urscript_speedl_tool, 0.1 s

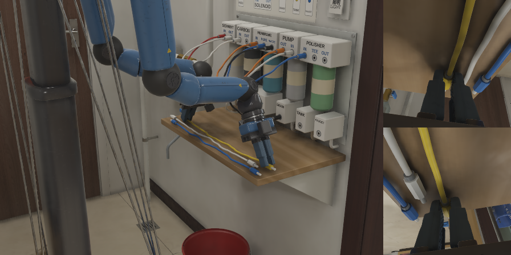R 210 568 1262, 26 86 -43, 86 -1 50, 13. L -28 568 1680, -24 87 43, -87 0 -49, 13. Base. Camera 590, -1 34 94, 100 2 0

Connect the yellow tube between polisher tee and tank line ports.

speedl(in_tool([-0.092, -0.004, -0.064, 0.00, 0.00, 0.00]), a=5) # right
rq_move(255) # right
speedl(in_tool([-0.012, 0.007, -0.116, 0.00, 0.00, 0.00]), a=5) # left
rq_move(255) # left
set_base([0.000, 0.000, 0.00])
